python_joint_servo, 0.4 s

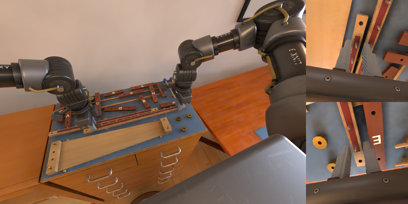R joints 106 42 -125 113 -63 2 -106, 471 -317 987, -1 0 -100, 99 -10 -1, 23. L joints 103 11 -118 99 -63 9 82, 510 98 1002, 0 0 -100, 100 -9 0, 20. Torso joints 830. Base. Camera 123 -30 1522, 60 -25 -76, -39 -92 0
right.servo_j([1.843, 0.735, -2.184, 1.980, -1.105, 0.027, -1.853])
right.gripper.move(0.023)
left.servo_j([1.801, 0.185, -2.059, 1.728, -1.094, 0.159, 1.435])
left.gripper.move(0.020)
torso.move(0.830)
base.move(0.000, 0.000, 0.000)

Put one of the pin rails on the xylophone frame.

right.servo_j([1.817, 0.740, -2.160, 1.971, -1.118, 0.014, -1.862])
left.servo_j([1.794, 0.185, -2.062, 1.727, -1.089, 0.151, 1.435])
torso.move(0.827)
base.move(0.000, 0.000, 0.001)
